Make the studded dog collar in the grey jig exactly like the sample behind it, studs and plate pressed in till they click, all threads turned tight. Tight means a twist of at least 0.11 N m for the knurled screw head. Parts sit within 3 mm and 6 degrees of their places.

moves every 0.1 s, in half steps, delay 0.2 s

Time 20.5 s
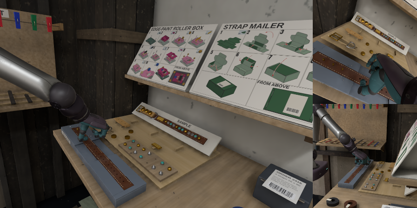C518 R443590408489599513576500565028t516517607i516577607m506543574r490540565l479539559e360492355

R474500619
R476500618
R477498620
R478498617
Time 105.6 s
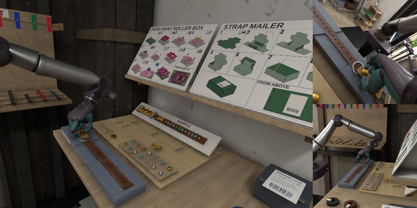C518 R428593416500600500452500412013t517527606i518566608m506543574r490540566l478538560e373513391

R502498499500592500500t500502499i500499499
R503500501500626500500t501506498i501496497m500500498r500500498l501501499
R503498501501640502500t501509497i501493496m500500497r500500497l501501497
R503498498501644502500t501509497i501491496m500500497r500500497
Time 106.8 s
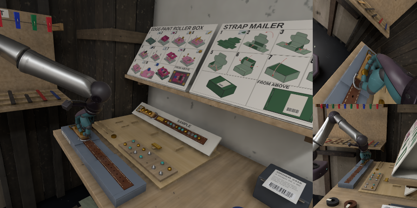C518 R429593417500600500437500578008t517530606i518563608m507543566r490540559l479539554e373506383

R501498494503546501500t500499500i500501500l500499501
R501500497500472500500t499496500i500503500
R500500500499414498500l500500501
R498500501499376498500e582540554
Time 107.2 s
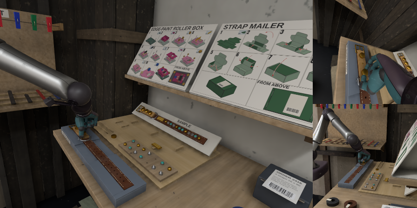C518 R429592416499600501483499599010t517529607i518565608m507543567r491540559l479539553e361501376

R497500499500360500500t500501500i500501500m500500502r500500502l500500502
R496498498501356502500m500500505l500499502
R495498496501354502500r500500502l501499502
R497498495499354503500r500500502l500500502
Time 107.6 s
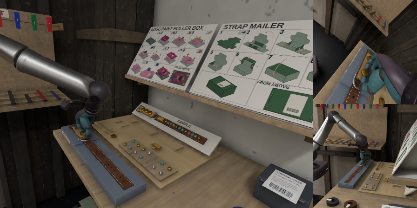C518 R429593417501600500425501567013t517527607i518566608m507543568r491540561l478539555e372505382

R497500495499356503500m500500502l500500502
R498500497499356503500r500500502
R498498497500356500500r500500502l500500502
R496498498500356500500
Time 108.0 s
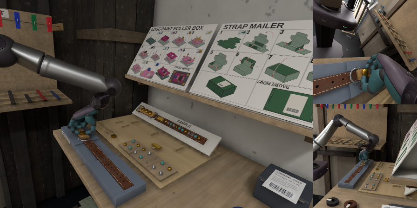C518 R428593416500600500401500489012t517528607i518566608m507543573r491540563l478539557e379512389

R497498495500362500500t501505500i500495500m500500501r499500502
R498498497498402501500t501503500
R498498497500454500500t500500499i500497500
R501500497499526498500t500502498i501496497
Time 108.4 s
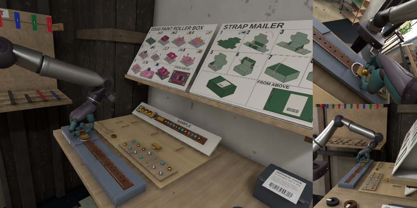C518 R428593416500600501439500421011t518528607i518566609m507543574r490540565l478539559e376514391

R502500499500586500500t499506497i501493495m500500498r500501498l501501498
R503500501500624500500t500510496i502491494m500500497r500500497
R504498500500640500500t501509497i501492497m500500497r500500497l501501497
R504496500500646500500t502509497m500500497r500500497
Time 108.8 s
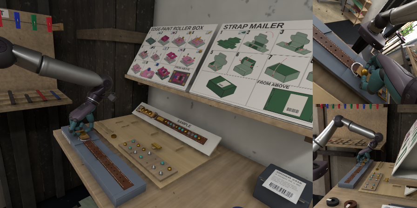C518 R428593416500600500428500431009t517529606i518563607m507543573r490540565l479540558e376514392

R503496498501648502500m500500497r500500497l500500498e503480479
R503496498501648502500m500500497r500500497l500500498
R503496498501648502500m500500497r500501497l500500498
R503496498501648502500
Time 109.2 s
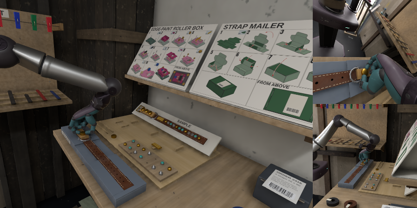C518 R429593417500600500400501505008t517530606i518563607m507543569r490540561l479540555e380513390

R502498496503648501500m500500497r500501497l500501498
R502498496503648501500
R501498494503640501500t501506497i501494497e406460444
R501498494501600502500t500502499i500498499m500500501r500500501l500499501
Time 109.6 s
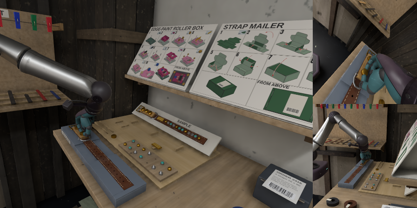C518 R429593417500600499437500577008t517530606i518563607m507543565r490541558l478541553e373506383

R500498496500548500500t500499500i500501500m500500502
R502498499502476499500t500497500i500502500
R498498501502416499500t500497500
R498498501502376499500
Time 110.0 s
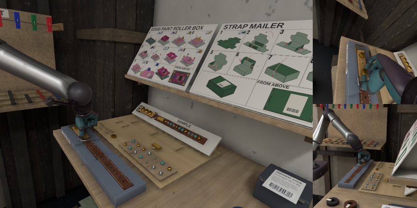C518 R429593416499600500483500598010t517530606i518565608m507543566r490541558l478540553e361501377

R497498499500360500500
R498498497500356500500i500501500m500500501r500500502l501500501
R497498495501356502500m500500504r500500503l501499502
R497498495499356503500m500500506r500500504l501498503
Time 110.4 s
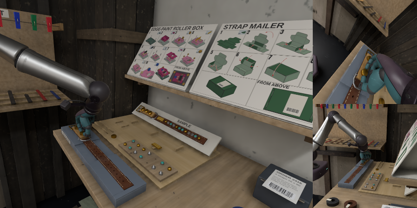C518 R429593417501600500425501566012t517527606i518566608m507543566r490541558l478540553e372505382

R496500498499356503500m500500505r500500503
R496500498500356500500m500500504r500500503l500500502
R498500497500356500500l500500502e481522526
R497498495500356500500r500500502
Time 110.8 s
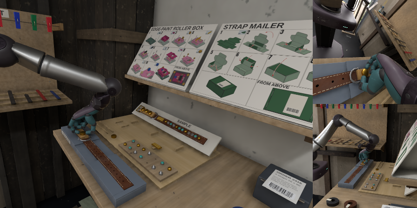C518 R428593417500600500401500489013t517527606i518566608m507543572r490541563l479538556e380512389

R497498495500364500500r500500502l501500502
R498498497498402501500
R501498497500446500500r500499501l500501501
hold
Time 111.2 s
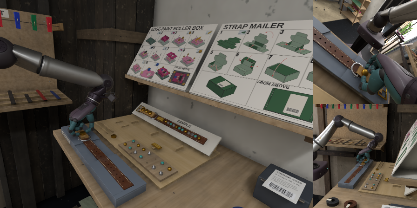C518 R428593416500600501439501421013t517527606i518566608m507543574r490541565l479538559e375514392

hold
hold
hold
Rt500505500i500495500
R500498496500508500500
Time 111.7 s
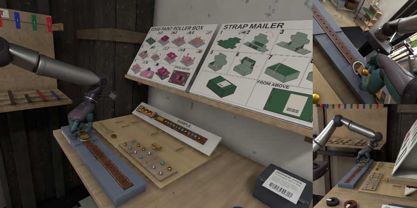C518 R428593416500600501452500412013t517527606i518566608m507543574r490540566l479539559e373513391

R499498498500546500500t500503500i500495500
R501498497500592500500t500501499i500498499
R502500499500626500500t501505497i501496497m500500498r500501498l500500498
R503498501500640500500t501509496i501493496m500500497r500500497l501500497
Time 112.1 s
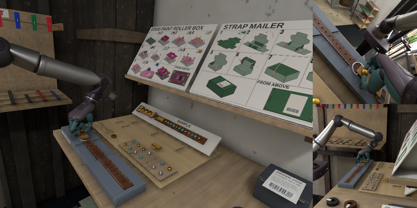C518 R428592416500600501441500419009t517529607i518563608m507543574r490540566l479539559e374513391

R503498501501644502500i501492496m500500497r500500497
R504496500501646502500t502509497i502491497m500500497r500500497l501501497
R503496498501646502500m500500497r500500497
R505496497501646502500m500500497r500500497l500500498
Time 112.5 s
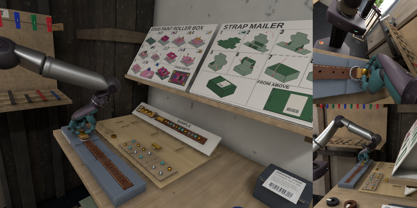C518 R428593417501600500401501485008t517530606i518563607m507543571r490540563l479539557e379514391

R505498497501646502500t501509496i501491496m500500497r500500497l500500498
R505498497501646502500e434456452
R504498495502646499500m500500497r500501497l500501498
R503498493502638499500t501507497i501493497r500501499
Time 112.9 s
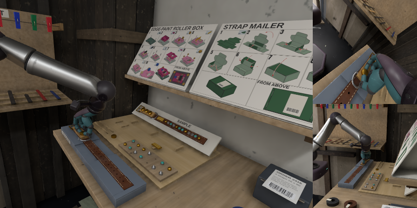C518 R429593417500600500423500563008t517530606i518563608m507543567r490540559l479540554e376508385

R501498494503598501500t500502499i500497499m500500501r500500501l500500501
R501498494501546502500t500499500i500501500
R501498497500472500500t500496501i500503500
R500498500499414498500e559524540
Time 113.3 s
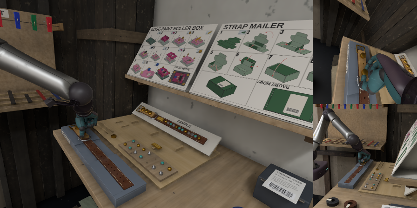C518 R429592416500600501482499598008t517530606i518564608m507543566r491541559l479540553e362501376

R498500501500374500500t500498500
R497500499500360500500t500500499i500501500m500500501r500500501l500499501
R496500498501356502500m500500504r500500503l500500502
R497498495501354502500m500500505r500500504l500500502
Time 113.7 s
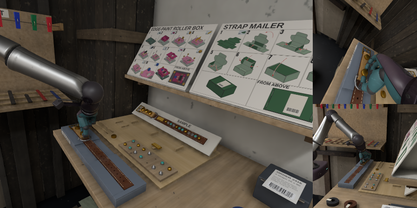C518 R429592417501600500441501581013t517527607i518566608m507543567r491541559l478540554e368504380

R497498495501354502500m500500505
R497498495499356503500l500500502
R496500498498356501500m500500502r500500502
R496500498498356501500l500500502
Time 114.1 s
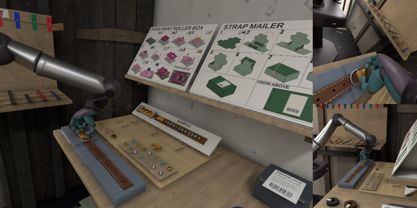C518 R429592417501600501400501510013t518527606i518567608m507543573r491540563l478540556e379511388

R498498497500356500500r499500502
R497498495500362500500t500505500i500494499l501499502
R500496496500402500500r500500501
R498498497500454500500t500499500i501495500
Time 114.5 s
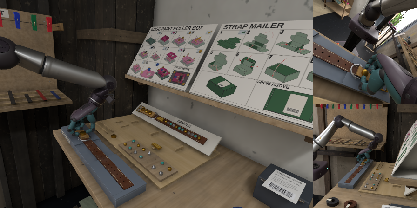C518 R428593416500600501425500433013t518527606i518567608m507543574r490540565l478540558e378514391

R499500498500526500500t499501499i500498499
R500500500500586500500t500505497i501495497m500500498r500500498l500500498
R503500501500624500500t500510496i501493495m500500497r500500497
R503498501498640501500i502492496m500500497r500500497l501500497
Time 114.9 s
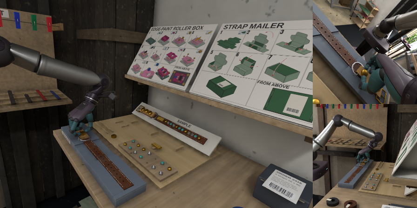C518 R428592416500600501441500420010t517528606i518563608m507543574r490540566l479539559e374513391

R504498500500644500500t501509497i502490496m500500497r500500497e517492489
R504498500501646502500m500500497r500500497l501501497
R503498498501646502500m500500497r500500497
R505498497501648502500m500500497r500500497l500500498
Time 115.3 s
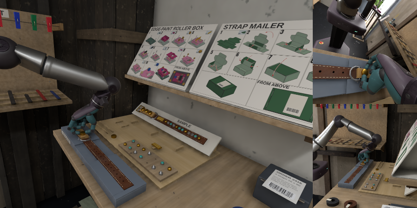C518 R428593417500600500401500484008t517530606i518563608m507543570r490540562l479539556e380514391

R505498497500646500500m500500497r500500497l500500498
R505498497500646500500
R504498495500646500500m500501497r499501498l500501498e416456444
R503498493503638501500t501506498i501492497m500501498r500501499l500501499
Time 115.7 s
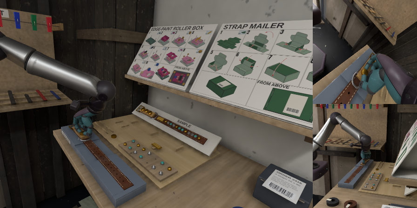C518 R429592417500600500422500563008t518531606i518563608m507543566r491540558l479540553e376508385

R503498493503598501500t500502499i500497499m500500501r500500501l500500501
R501500494503546501500t500499500i500501500m500499502
R501500497500474500500t500497500i500503500
R500500500499414498500t500497500i500502499
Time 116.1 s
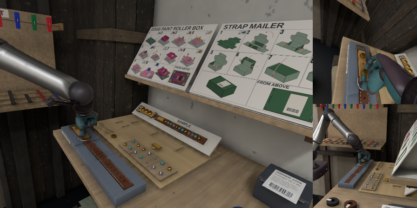C518 R429592416500600501482499598008t518531606i518564609m507544565r490540558l479540552e362501376

R498500501499374498500
R497500499500360500500i500501500m500500501e583548558
R496498498501356502500m500500504r500500503l501499502
R495498496501354502500m500500506r500500504l501498503
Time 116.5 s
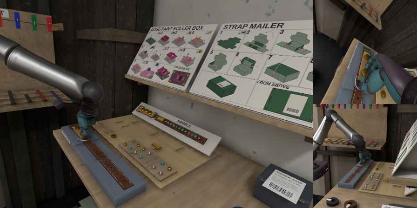C518 R429593417501600500441501580012t518527606i518566608m507543566r490540559l479540553e368503380

R495498496499354503500i499500500m500500506r500500504
R498498497499356503500r499501503l500500502
R498500497498356501500r500500502l500500502
R498500497500356500500r500500502
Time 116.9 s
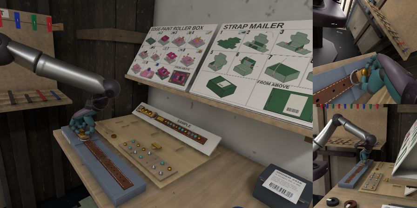C518 R428592417501600500400501510013t518527606i518567608m507543572r491540563l479538556e378511388

R497498495500356500500l500500501
R497498495500362500500t500505500i501495500m499501501r500500502l500501502
R498496497498402501500t499500500
R499498498498452501500i501495500
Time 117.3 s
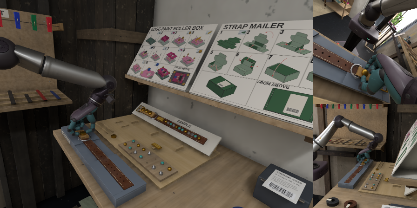C518 R428593416500600501425501433013t518527606i517566608m507543573r490540565l479538558e378514391

R501500497500522500500t500501499i500498499
R502500499500576500500t501506498i501496497m500500498r500500498l500500498
R502500499500612500500t501508497i501494496m500500497r500500497
R503498501500624500500t501505498i501495497m500500497l501500497
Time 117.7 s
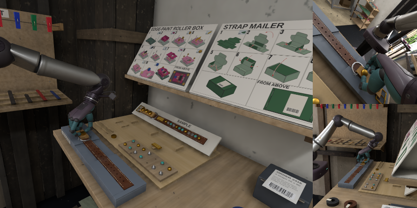C518 R428592416500600500442500419010t517528606i518563608m506544574r490540566l479539559e374513391

R502498499500630500500t501505498m500500497r500500497
R502498499500624500500t501506498i501493497m500500497r500500497l501501498
R502498499501590502500t501506498i501492497m501500497r500500497l500500498
R502498499501550502500t501507497i501491496m501500497r500500497l500500498
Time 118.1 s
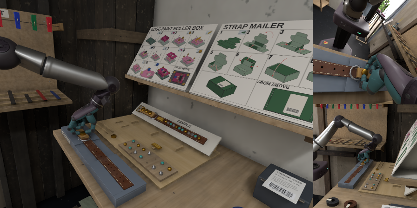C518 R428593417500600500403500475008t518530606i518563608m506544570r490540563l479539556e379514391

Rm500500497r500500497l500500498
Rm500500497l500501498
Rm500500497r499501498l500501498
hold
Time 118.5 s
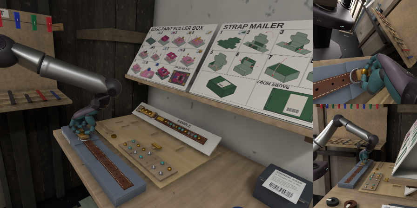C518 R428592417500600500400500505008t518531606i518563608m506544566r491540559l479540553e380512389

R501498497500524500500t501512495i503486493m500501499r500501499l500501499
R501498497500566500500t502517492i504482489r500501499
R502498496500606500500l500501499e470472476
R502498496500630500500t502519490i504480488r500501499
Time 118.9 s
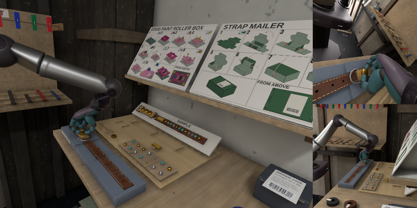C518 R429592417500600500401500512008t518531606i519563608m507545563r490541557l478541552e380512389

R503498498501614502500r500501499
R503498498501572502500r500501499
hold
R503500498500510500500
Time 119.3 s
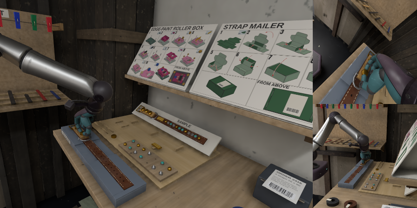C518 R429592417500600500428500570008t517531606i518563608m507545563r490542556l478542551e374507384

hold
hold
R503500498502532499500
R502500496500558500500
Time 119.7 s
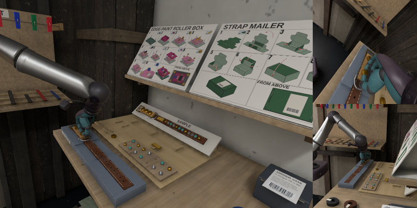C518 R429592417499600500435499576008t517531606i518563608m507545563r490543556l478542551e372506383

R502500496500556500500
R502500496500534500500
hold
R503500498
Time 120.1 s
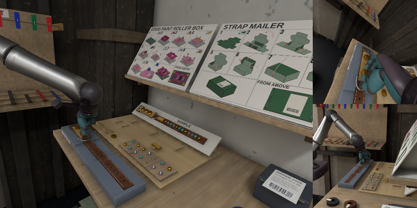C518 R429592417499600500455499590008t517531606i518563608m507545563r490543556l478542551e368503380

hold
hold
R501498497
hold
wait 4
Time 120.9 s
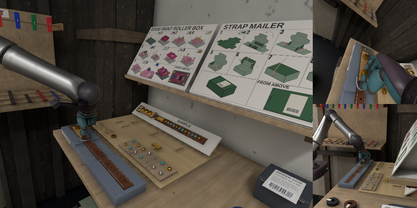C518 R429592416499600500459499591008t517531606i518563608m507545563r490543556l478542551e367503379

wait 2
Rt503514494i503485492
Rt501504498i501495498
R503498498t500499500i500501500
Rt500496500i500503500
Rt499494501i499506499m500500501r500500501
Rt499494500i499506499m500499505r500498503l500499501
Rt500498500i499503499m500500506r500498506l501498505
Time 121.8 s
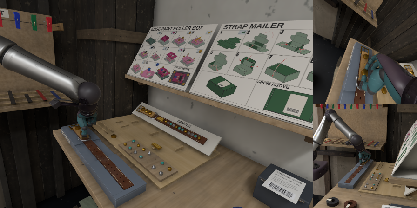C518 R429592416500600500458499591011t517529606i518565609m507545563r490543556l478542551e367503379

Rm500500506r500499504l500498504
Ri500499500m500500505r500500503l500499505
Rm500499504r500500502l500499504
R501496497m500499503
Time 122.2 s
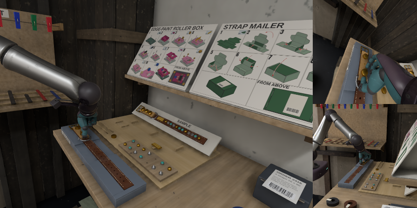C518 R429592417500600500458499591018t516525606i517570607m507544569r490541561l478540555e367503379

R501488497r500500502
R501480497r500500502l501500501
R504478500r500500502
R514478503500494500500r500500502
